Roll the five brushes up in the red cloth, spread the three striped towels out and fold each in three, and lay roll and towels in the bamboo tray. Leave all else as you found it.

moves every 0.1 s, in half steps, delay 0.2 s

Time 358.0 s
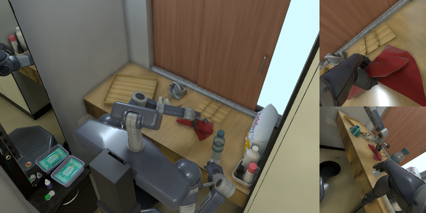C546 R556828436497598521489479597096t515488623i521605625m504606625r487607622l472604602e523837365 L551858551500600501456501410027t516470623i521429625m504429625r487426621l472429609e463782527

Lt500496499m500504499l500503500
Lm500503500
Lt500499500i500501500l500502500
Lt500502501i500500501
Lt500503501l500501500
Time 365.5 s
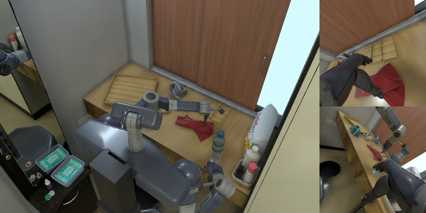C546 R556828436497598521489479597096t515488623i521605625m504606625r487607622l472604602e523837365 L565837547500600501478501402096t515512623i521396625m504394626r487393622l472395602e480774519

hold
hold
hold
hold
hold
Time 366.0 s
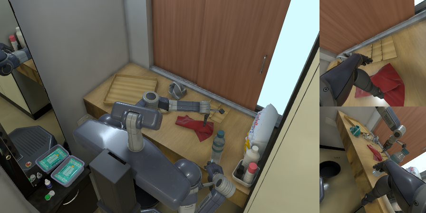C546 R556828436497598521489479597096t515488623i521605625m504606625r487607622l472604602e523837365 L565837547500600501478501402096t515512623i521396625m504394626r487393622l472395602e480774519

hold
hold
hold
hold
hold
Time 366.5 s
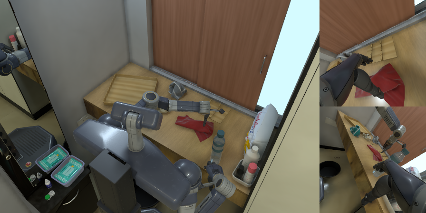C546 R556828436497598521489479597096t515488623i521605625m504606625r487607622l472604602e523837365 L565837547500600501478501402096t515512623i521396625m504394626r487393622l472395602e480774519

hold
hold
hold
hold
L503510500496498501500
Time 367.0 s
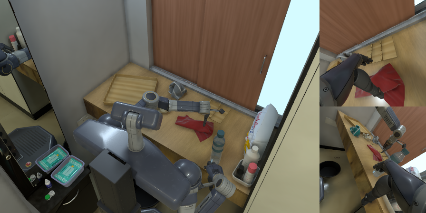C546 R556828436497598521489479597096t515488623i521605625m504606625r487607622l472604602e523837365 L565837547500600501478501402096t515512623i521396625m504394626r487393622l472395602e480774519

L510520502491498502500
L513524502490500501500
L513524502492500500500
L511524503493500501500
L510524502491500502500
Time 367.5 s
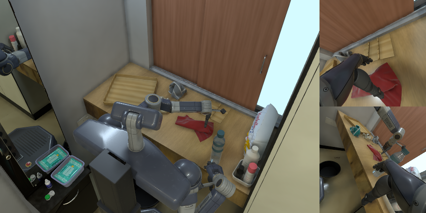C546 R556828436497598521489479597096t515488623i521605625m504606625r487607622l472604602e523837365 L568842547499600494479494402096t515512623i521396625m504394626r487393622l472395602e484777515

L506522500
L500520500
L497522500499498499500
L497522500
L499520499
